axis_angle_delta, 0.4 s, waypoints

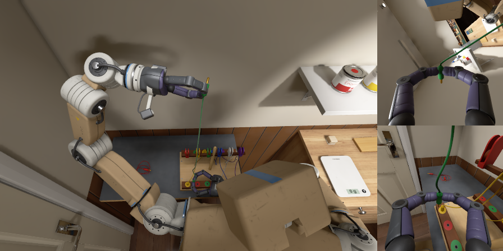R 216 210 153, 14 95 -30, 99 -14 0, 5, tips 0 -12 129, 0 9 129. L 229 184 709, -3 -100 -9, 51 6 -86, 4, tips 0 12 128, 0 -9 129. Base. Camera -75 182 1012, 57 9 -82, 15 -99 0

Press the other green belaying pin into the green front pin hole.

right position: 1.6 -3.0 -1.5; gripper: 0.0; thumb: 0.0 1.7 -1.2; index: 0.0 -2.6 -2.0
left position: 3.2 -2.5 -5.5; rotation: 0.01 0.02 1.00 16.0; gripper: 0.0; thumb: 0.0 -1.6 -1.1; index: 0.0 2.6 -2.0
base: 0.0 0.0 0.0
